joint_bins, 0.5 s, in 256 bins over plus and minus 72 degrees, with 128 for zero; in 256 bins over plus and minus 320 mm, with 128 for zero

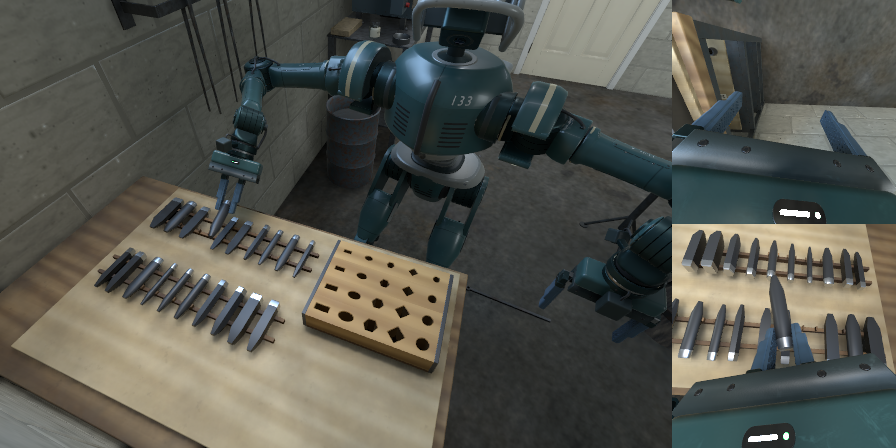R joints 46 78 -46 122 -123 55 18, 508 -325 99, 72 13 -68, 39 -89 24, 22. L joints 73 82 -61 109 92 -103 27, 379 420 114, 0 0 -100, 0 100 0, 110. Torso joints 287. Base. Camera 852 190 664, -58 -35 -74, -53 85 1

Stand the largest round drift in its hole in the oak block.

156 88 109 134 106 157 70 0 128 128 128 128 128 128 128 255 128 128 128 128
